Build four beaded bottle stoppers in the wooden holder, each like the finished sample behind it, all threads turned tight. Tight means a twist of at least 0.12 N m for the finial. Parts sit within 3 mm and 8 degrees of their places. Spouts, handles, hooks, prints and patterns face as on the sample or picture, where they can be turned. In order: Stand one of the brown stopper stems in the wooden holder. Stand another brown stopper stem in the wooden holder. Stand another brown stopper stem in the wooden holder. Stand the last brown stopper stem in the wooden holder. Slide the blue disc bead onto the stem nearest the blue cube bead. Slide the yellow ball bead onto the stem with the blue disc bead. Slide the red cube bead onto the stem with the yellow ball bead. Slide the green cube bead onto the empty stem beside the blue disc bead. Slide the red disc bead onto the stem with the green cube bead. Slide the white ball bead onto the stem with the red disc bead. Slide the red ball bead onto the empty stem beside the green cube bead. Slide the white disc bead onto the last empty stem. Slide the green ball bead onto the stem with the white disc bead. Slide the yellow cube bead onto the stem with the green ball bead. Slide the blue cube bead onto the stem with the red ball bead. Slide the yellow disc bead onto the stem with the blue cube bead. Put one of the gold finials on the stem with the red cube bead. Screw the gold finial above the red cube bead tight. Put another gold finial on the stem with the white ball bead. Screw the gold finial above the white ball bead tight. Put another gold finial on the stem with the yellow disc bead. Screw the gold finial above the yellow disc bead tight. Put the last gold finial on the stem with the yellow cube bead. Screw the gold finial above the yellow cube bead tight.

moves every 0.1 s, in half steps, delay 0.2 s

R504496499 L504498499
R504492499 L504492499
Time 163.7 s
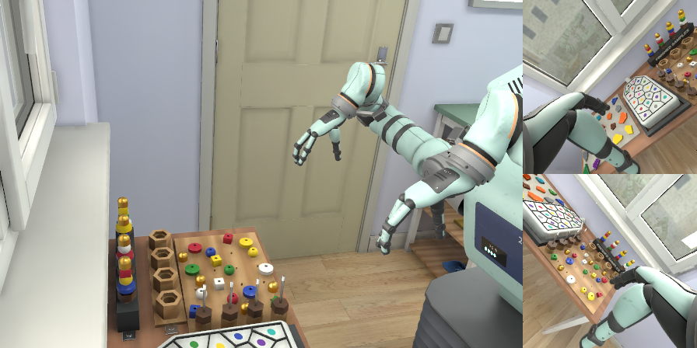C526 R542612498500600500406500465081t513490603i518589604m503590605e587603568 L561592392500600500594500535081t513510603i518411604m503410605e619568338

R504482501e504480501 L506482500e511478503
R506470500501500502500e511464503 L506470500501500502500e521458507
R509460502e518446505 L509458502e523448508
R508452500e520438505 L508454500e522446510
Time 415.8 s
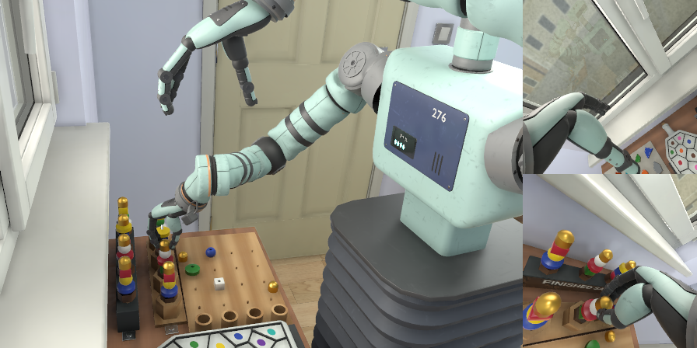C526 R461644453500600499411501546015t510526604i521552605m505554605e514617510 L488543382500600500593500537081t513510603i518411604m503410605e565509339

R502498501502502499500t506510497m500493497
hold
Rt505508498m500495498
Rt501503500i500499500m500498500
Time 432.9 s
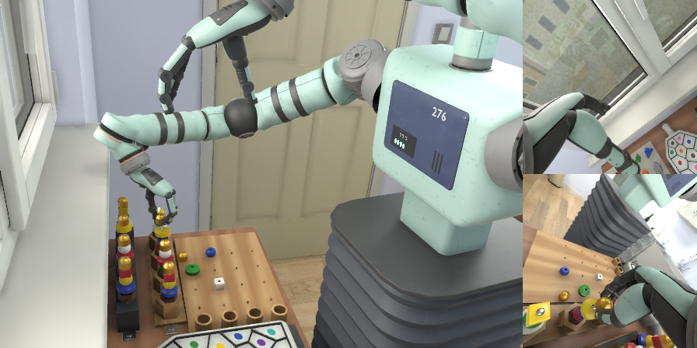C526 R456640471501600500589500454015t513525604i520552605m505553605e497596513 L488543382500600500593500537081t513510603i518411604m503410605e565509339

hold
hold
R504500499
R506504500t501509498
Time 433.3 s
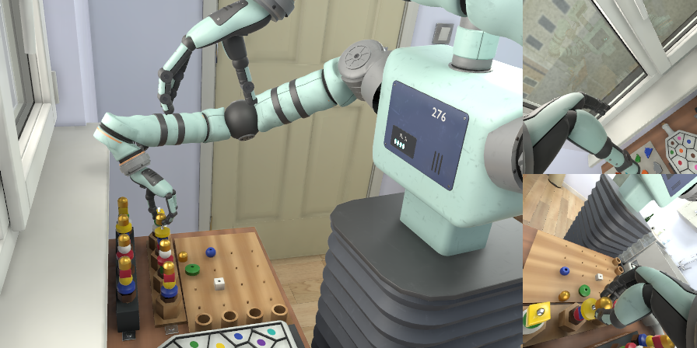C526 R456640471500600501589500454016t512524604i520552605m505553605e497597513 L488543382500600500593500537081t513510603i518411604m503410605e565509339

R506508500
R504512501e499498496
R502512501e497498497
R502510501t501508498
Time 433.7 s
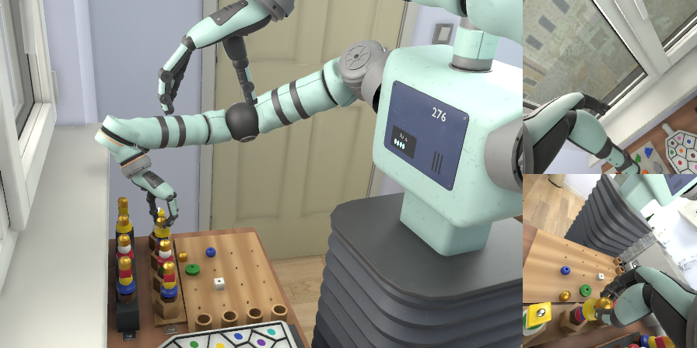C526 R457642471500600500589500454015t513525604i520552605m505553605e498597513 L488543382500600500593500537081t513510603i518411604m503410605e565509339

hold
hold
hold
R502504501t501509498i499496499
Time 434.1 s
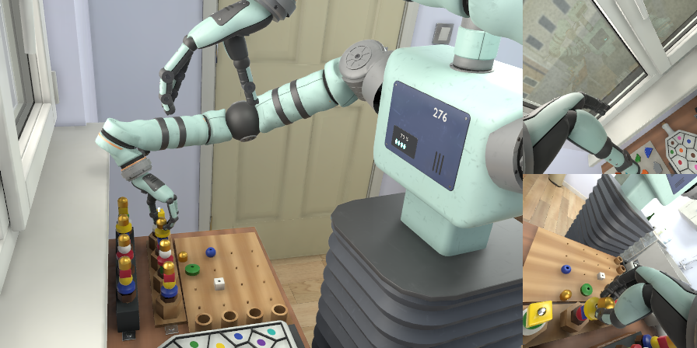C526 R457643471500600500589500454015t512525604i520551605m505553605e498597513 L488543382500600500593500537081t513510603i518411604m503410605e565509339

hold
hold
R504496499500514500500t500508498
R504496499500532500500t500507498
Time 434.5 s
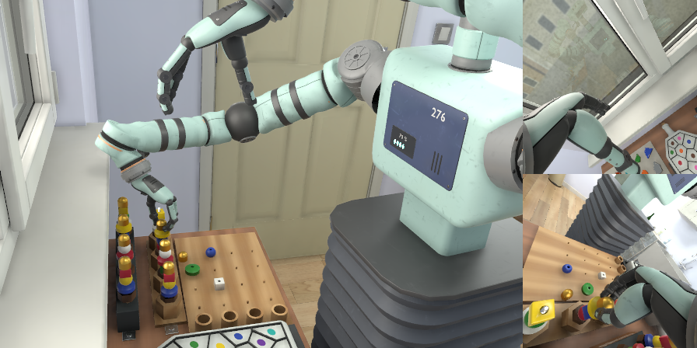C526 R457644471500600500589500454015t513525604i520552606m505553605e498598513 L488543382500600500593500537081t513510603i518411604m503410605e565509339

R504496499500548500500i500497499
R502498501500564500500t500506498m500497499
R502498501501582502500
R502496499501596502500e559544548
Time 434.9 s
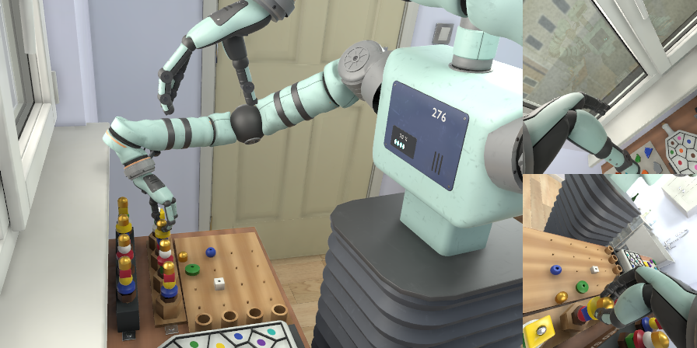C526 R457644471501600501572500431015t513525604i520551605m505553605e501600517 L488543382500600500593500537081t513510603i518411604m503410605e565509339

R504496499498602501500t500509498i499496499m500496499
R504496499498604501500t500511497i499495498m500495498
R502498499500604500500t500512497m500494498e566540527
R502498499500602500500i499494498
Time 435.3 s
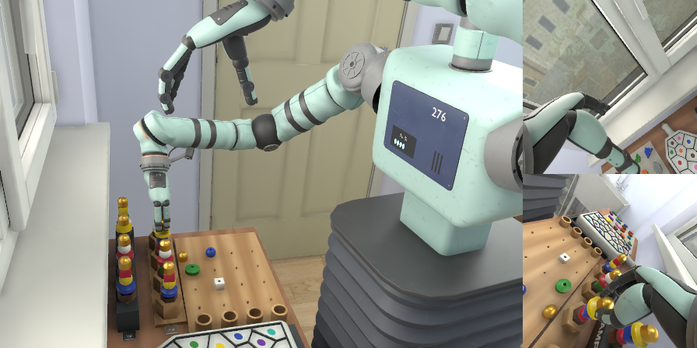C526 R457644471501600501497501400015t513525604i520551605m505553605e516611530 L488543382500600500593500537081t513510603i518411604m503410605e565509339

R503498497501602502500e553538497
R503498497501602502500
R501496498501602502500e539546454
R501496498501602502500t501509498i499496499
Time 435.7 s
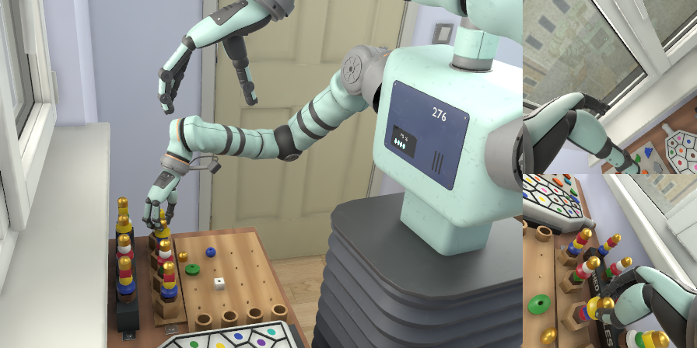C526 R457644471501600501434501425014t512525604i520551605m505553605e526617531 L488543382500600500593500537081t513510603i518411604m503410605e565509339

R503498497500604500500m500495499
R503498497502604499500t500508498
R503498497504604499500i499497499m500496499e507524384
R503498497504604499500t500506498m500497499e487506402
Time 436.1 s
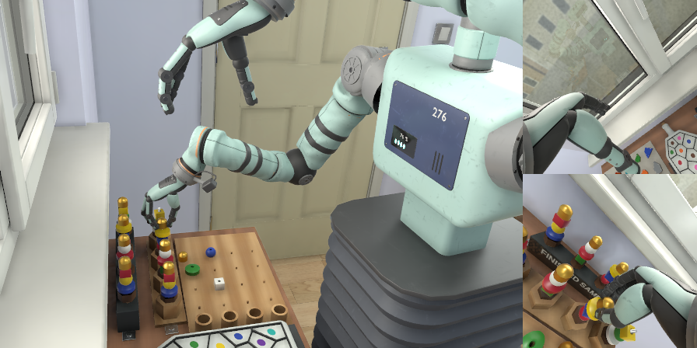C526 R456644471500600499400500504015t512525604i520551605m505553605e535629512 L488543382500600500593500537081t513510603i518411604m503410605e565509339

R503498497504604499500t500505499i500498499e477494405
R501496498502600501500t500504499m501498499
R501496498502580501500t500506499m501497499
R505496496504556499500t500507498i499497499e488480429
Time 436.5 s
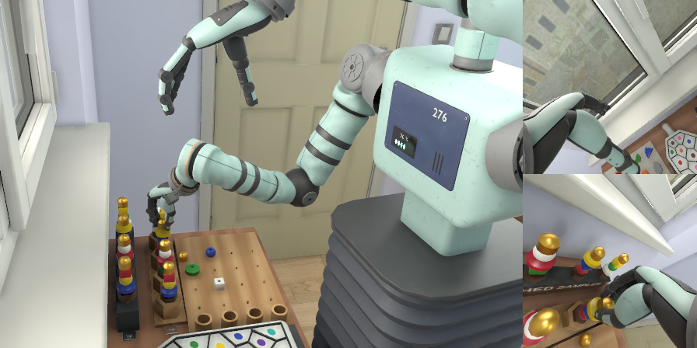C526 R456644471500600499432501574016t512524604i520551605m505553605e533629489 L488543382500600500593500537081t513510603i518411604m503410605e565509339

R505496496503530497500t501508498m500496499
R502496499502510499500
hold
hold
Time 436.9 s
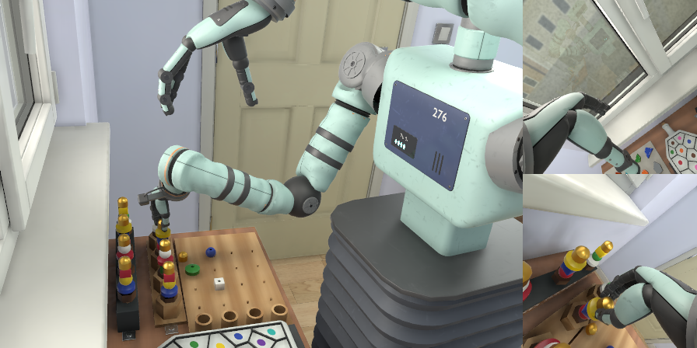C526 R457644471500600500455500589015t512524604i520551605m506554605e531626479 L488543381500600500593500537081t513510603i518411604m503410605e565509339

R504498499t500506499m500497499
R503498497500496500500t500502500i500499500m500499500e494500510
R504498499500492500500t500499500i500501500m500501500e493502521
R504498501499486498500t500499500i500502500m500502500e495504526
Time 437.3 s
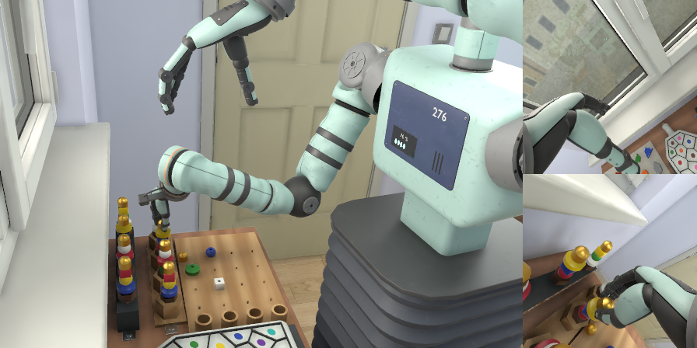C526 R457644471500600500454500589016t512524605i520551605m506554605e532626479 L488543382500600500593500537081t513510603i518411604m503410605e565509339

R502496501500468500500t500498500i500502500m500502500
R501496502500446500500t500498500i500503500m500503500
R501496502498422499500t500496500i500504500m500504500
R503496503498402499500
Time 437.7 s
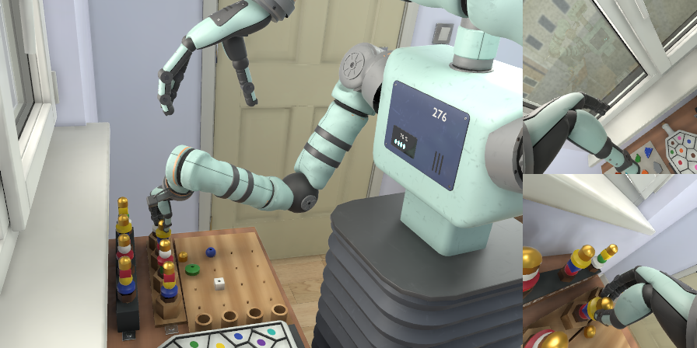C526 R457644470500600501433499575020t512522605i520554605m506556606e531628491 L488543381500600500593500537081t513510603i518411604m503410605e565509339

R503496503500394500500t500498500i500503500
R502498501500394500500i500502500e478450650
R502498501498392499500
R502496501497390497500i500501500
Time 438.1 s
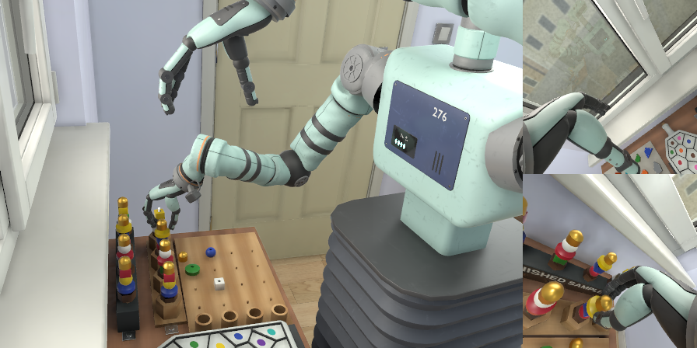C526 R457644471500600502401500517027t512519605i520557605m506559606e529626513 L488543382500600500593500537081t513510603i518411604m503410605e565509339

R501494502498392499500
R501494502496392499500e474440553
R498492501496394499500
R498492501496394501500e458462499
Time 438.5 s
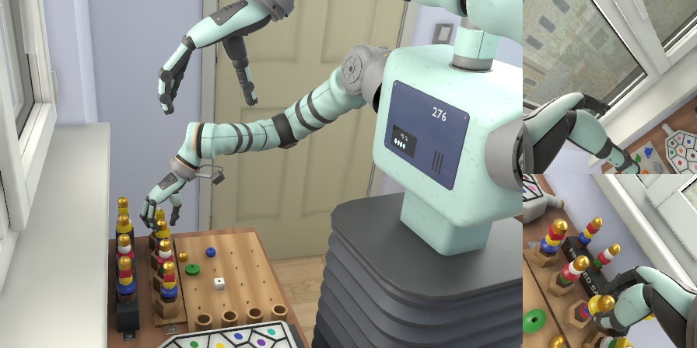C526 R457645471501600502427502431027t512519605i520559605m506559606e523608540 L488543382500600500593500537081t513510603i518411604m503410605e565509339

R498494501498392501500e451474474
R498492499498392499500
R499492496498392499500
R499494496498392501500
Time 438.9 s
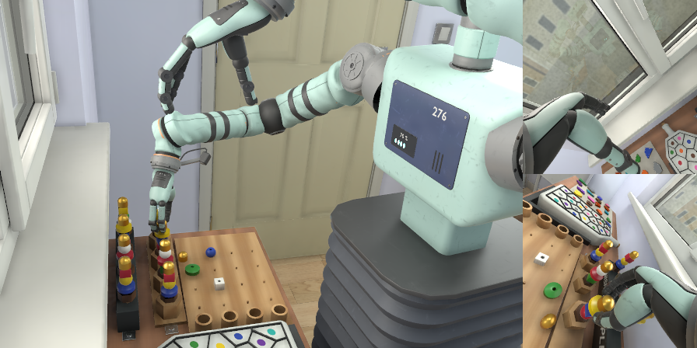C526 R457644472500600501490501401027t512519605i520559605m506559606e516603539 L488543382500600500593500537081t513510603i518411604m503410605e565509339

R501494498500394500500
R501494498500396500500
R501492498500414500500
R501492498502438499500
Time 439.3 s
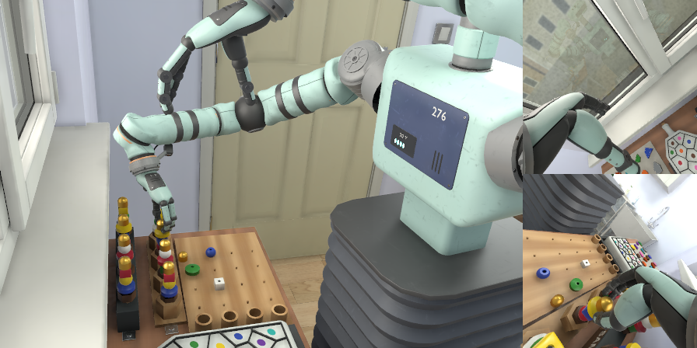C526 R457644471500600500565500424027t512519605i520559605m506559606e502597526 L488543382500600500593500537081t513510603i518411604m503410605e565509339

R501494498502468501500
R502496499501490502500
hold
hold
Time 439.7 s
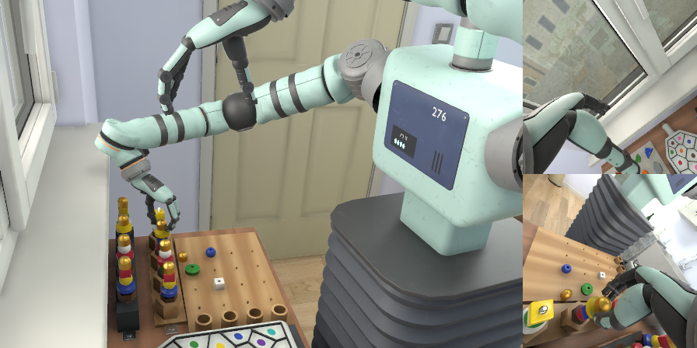C526 R456644471500600500589500455027t512519605i520559605m506559606e496592516 L488543382500600500593500537081t513510603i518411604m503410605e565509339

Rt501504500i500498500m500497500
Rt501506500i500495500m500494500
Rt500506500
Rt500501500i500499500m500499500
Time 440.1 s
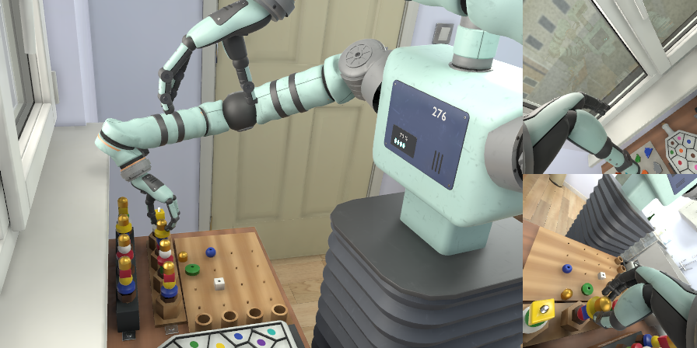C526 R456644471500600500589500455023t513522605i520557605m506557606e496592515 L488543382500600500593500537081t513510603i518411604m503410605e565509339

Rt500507498i499498499m499497498
Rt501514495i499494498m499494497
R504496499500502500500t502520493i499491497m499490496
R504496499500514500500
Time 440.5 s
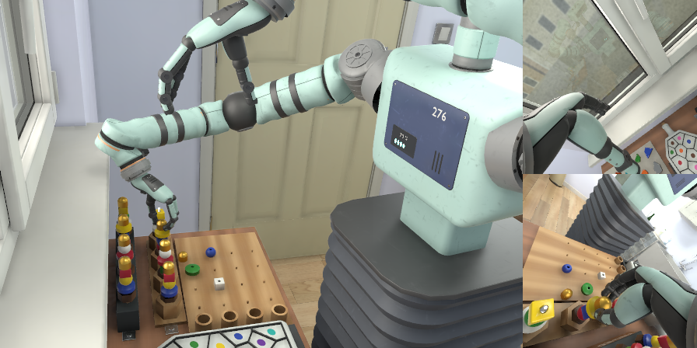C526 R456644471500600500589500455017t513525604i520555605m505555605e496592515 L488543382500600500593500537081t513510603i518411604m503410605e565509339

R502496499500530500500i499490497
R502498501500550500500
R504498501500566500500e531526543
R504496501500582500500
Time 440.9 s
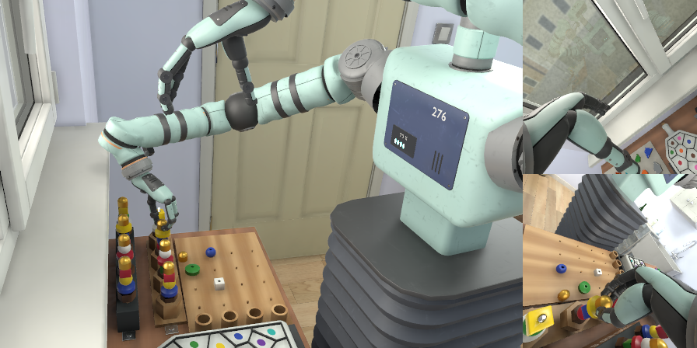C526 R456644471500600500577500436014t513527604i521553605m505554605e498594520 L488543382500600500593500537081t513510603i518411604m503410605e565509339

R504498501500596500500
R502498501501602502500
R502496501501604502500t501516495i498492498e560524558
R504498499500604500500
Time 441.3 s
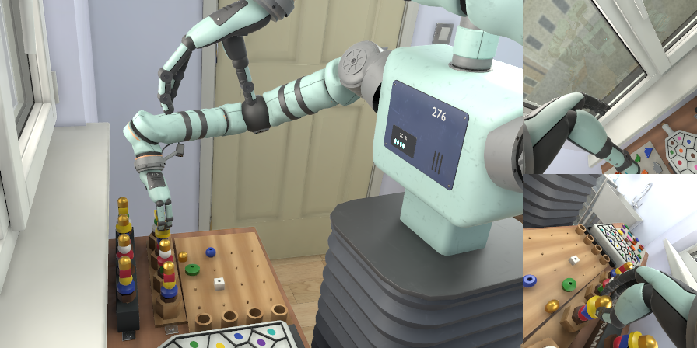C526 R457644471500600501517501402014t513527604i521553605m505554605e509600534 L488543382500600500593500537081t513510603i518411604m503410605e565509339

R504498499498602501500
R504498499499602502500t502514495i498493498m500493497e542524517
R504498499501602502500t502513496
R505498496500604500500t502511496i499494498m501494498e525548472
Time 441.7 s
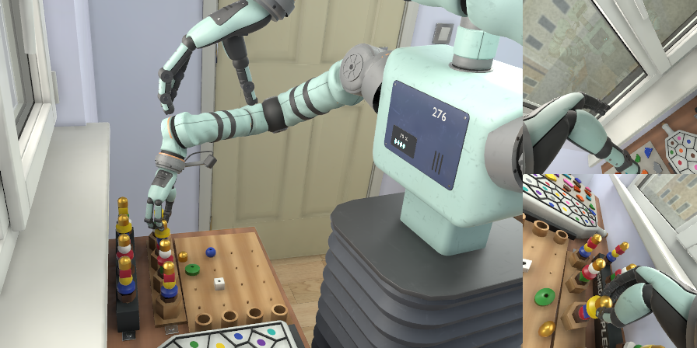C526 R457644471501600500442501418014t512527604i520553605m505554605e520604542 L488543382500600500593500537081t513510603i518411604m503410605e565509339

R503498497500604500500i499494498
R501498498502606501500m500495498e514566423
R501498498502604501500t501513496m500494498
R503498497502604501500t502515496i498493498m500493498
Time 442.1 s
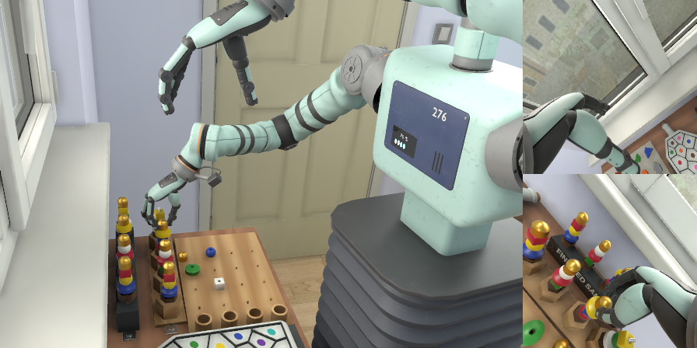C526 R457644471501600499404501474015t512526604i520554605m506554605e524612537 L488543382500600500593500537081t513510603i518411604m503410605e565509339

R503496497504604499500t502516495i498492498m500492497
R503496497504604499500
R503498497504600499500t502515495m500493497
R505498496504582499500t502513496i499493498
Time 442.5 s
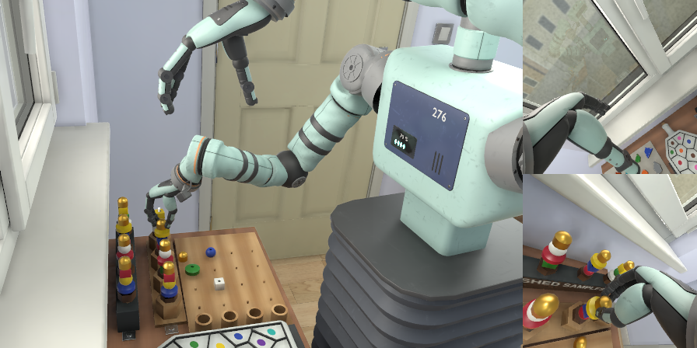C526 R456644471500600499414501551015t512526604i520554605m505554605e528626512 L488543382500600500593500537081t513510603i518411604m503410605e565509339

R505498495504558499500t501512496m500494498
R503498497504530501500t501511497i499494498m500495498
R504498499502510499500t501510497
Ri499495498
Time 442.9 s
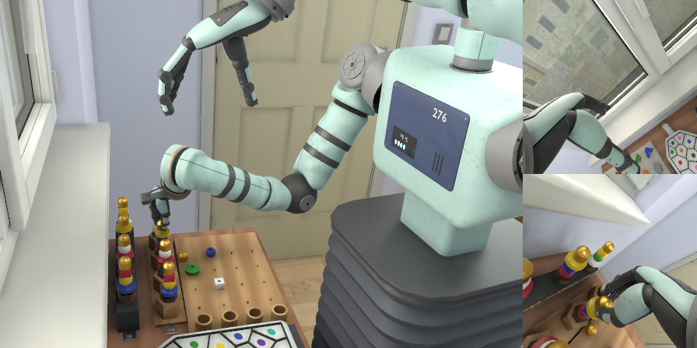C526 R457644471500600499453501588015t513526604i520554605m506554605e530627484 L488543381500600500593500537081t513510603i518411604m503410605e565509339

hold
Rt501508498i499496499m500497499
R502498499500498500500t500503500i500499500m500499500
Rt500499500i500501500m500501500
R502498499500494500500t500499500i500501500m500501500e496500516
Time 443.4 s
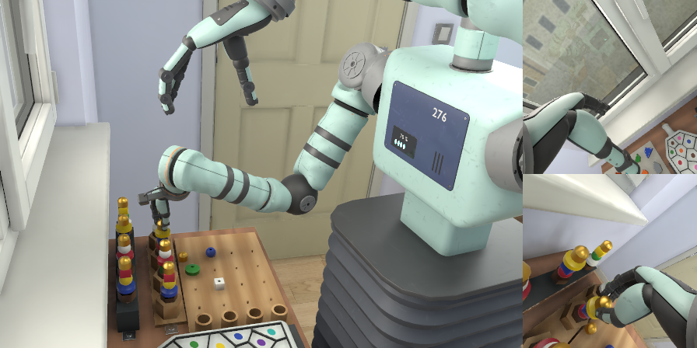C526 R457644471501600500455500589015t513526604i520554605m506554605e530626482 L488543382500600500593500537081t513510603i518411604m503410605e565509339

R502498499500484500500t500498500i500502500m500502500
R502498501500466500500t500498500i500502500m500503500
R502496501500448500500t500496500i500503500m500504500
R501496504498424501500e488498620
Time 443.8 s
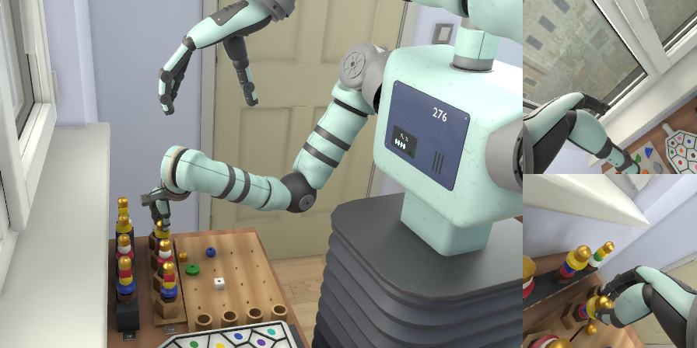C526 R457644470500600500449500586019t513524605i520556605m506555605e530627485 L488543381500600500593500537081t513510603i518411604m503410605e565509339

R501496504498402501500
R503498503499394498500
R502498501499392498500t500499500
R502496501498392499500
